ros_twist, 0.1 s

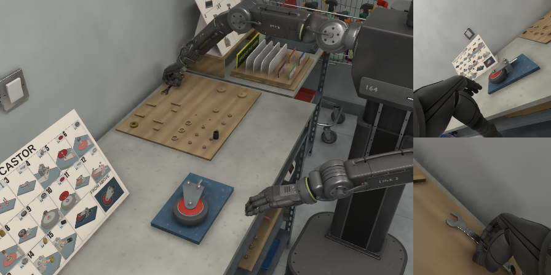R 58 -837 7, -1 -1 -100, 11 -99 1, 3, tips 15 27 90, 15 48 91, 5 37 56, -8 34 51, -18 33 46. L 588 -168 117, 12 -27 -96, -41 87 -29, 81, tips 13 10 103, 18 -89 104, 3 -90 105, -11 -90 102, -24 -88 86. Base. Camera 1316 100 938, -68 -41 -61, -52 85 0

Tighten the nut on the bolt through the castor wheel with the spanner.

right_twist: {linear: {x: -0.005, y: 0.006, z: 0.029}, angular: {x: 0.00, y: 0.00, z: 0.00}}
right_gripper: {position: 0.000}
right_thumb: {thumb_x: 0.000, thumb_y: 0.000, thumb_z: 0.000}
right_index: {index_x: 0.000, index_y: 0.000, index_z: 0.000}
right_middle: {middle_x: 0.000, middle_y: 0.000, middle_z: 0.000}
right_ring: {ring_x: 0.000, ring_y: 0.000, ring_z: 0.000}
right_little: {little_x: 0.000, little_y: 0.000, little_z: 0.000}
left_twist: {linear: {x: 0.000, y: 0.000, z: 0.000}, angular: {x: 0.00, y: 0.00, z: 0.00}}
left_gripper: {position: 0.081}
left_thumb: {thumb_x: 0.000, thumb_y: 0.000, thumb_z: 0.000}
left_index: {index_x: 0.000, index_y: 0.000, index_z: 0.000}
left_middle: {middle_x: 0.000, middle_y: 0.000, middle_z: 0.000}
left_ring: {ring_x: 0.000, ring_y: 0.000, ring_z: 0.000}
left_little: {little_x: 0.000, little_y: 0.000, little_z: 0.000}
cmd_vel: {linear: {x: 0.000, y: 0.000}, angular: {z: 0.00}}
